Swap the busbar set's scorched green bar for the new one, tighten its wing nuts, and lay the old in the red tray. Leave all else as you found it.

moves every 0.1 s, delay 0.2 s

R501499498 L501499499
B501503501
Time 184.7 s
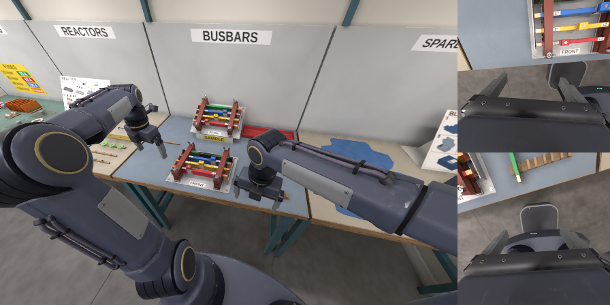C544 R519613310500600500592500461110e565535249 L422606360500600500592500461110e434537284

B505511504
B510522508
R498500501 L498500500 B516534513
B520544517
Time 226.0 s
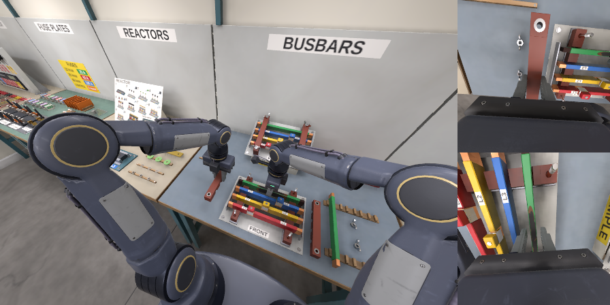C544 R542645339500600500539500592028e574550277 L489629346500600500592500460026e439539295

hold
R500499499500500500472
hold
hold
hold
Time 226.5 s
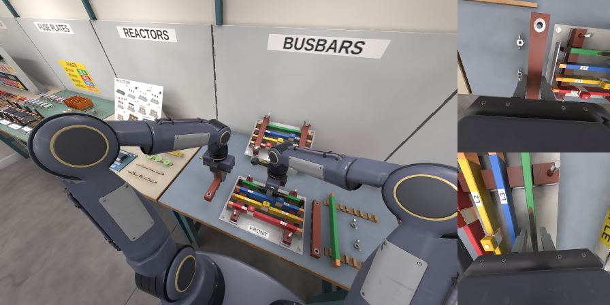C544 R542646339500600500539500592024e574550278 L489629346500600500592500460026e439539295

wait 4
R500496499
R500491499
R500481499
R500472499 L500498498
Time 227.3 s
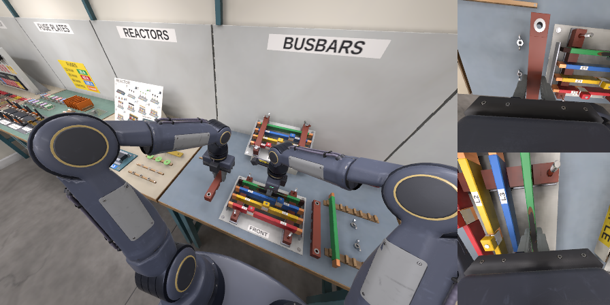C544 R543646339500600500539500592012e574549277 L489629346500600500592500460026e439539295

R500466499
R500465500
R501471502
R503481506
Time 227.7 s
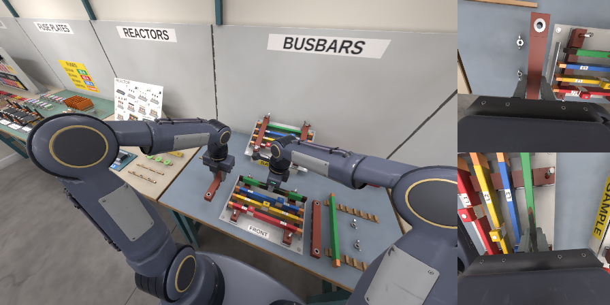C544 R542635339500600500539500592012e574547273 L489629346500600500592500460026e439539295

R507489514
R510494522
R514497531
R515498534
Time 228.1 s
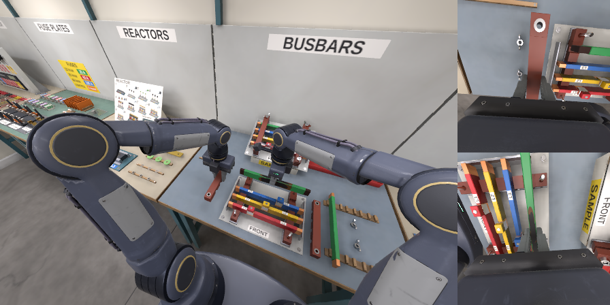C544 R544629344500600500539500592012e574548275 L489629346500600500592500460026e439539295

R515503532
R511510524
R507522514
R503532507
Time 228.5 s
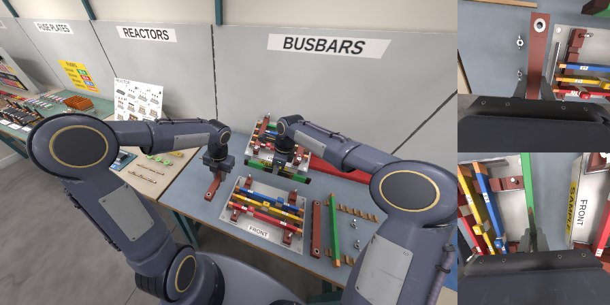C544 R550630357500600500539500592012e573555284 L489629346500600500592500460026e439539294

R501537502
R500533500
R501527498
R500518498
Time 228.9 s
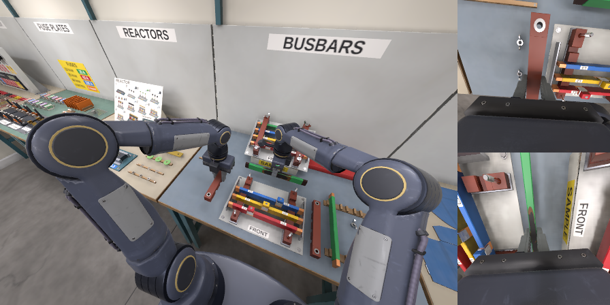C544 R551644360500600500539500592012e574560290 L489629346500600500592500460026e439539294

R500507499
R500503499500500500518
hold
R500500498
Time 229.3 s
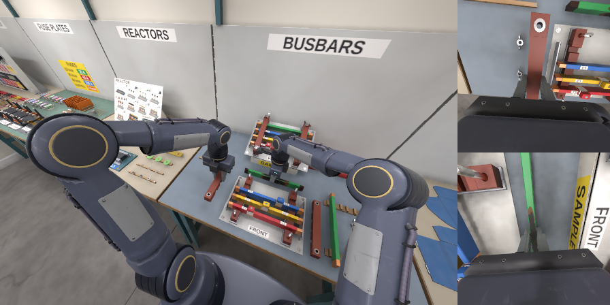C544 R551652360500600500539500592012e574562291 L489629346500600500592500460026e439539294

R500500498
hold
hold
hold
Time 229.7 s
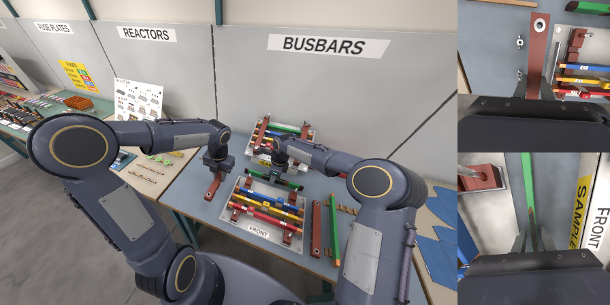C544 R551652360500600500539500592030e574562291 L489629346500600500592500460026e439539295

hold
hold
R501500498
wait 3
R500492499
R500482499500500500504
R501466499
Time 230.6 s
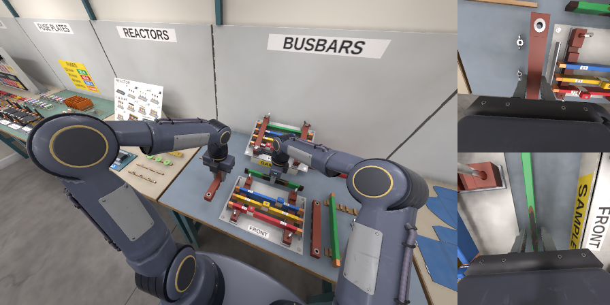C544 R552652360500600500539500592030e574562291 L489629346500600500592500460026e439539295

R503454496500503500500
R511451490500509500500
R519459482500517500500
R531473472500527500500
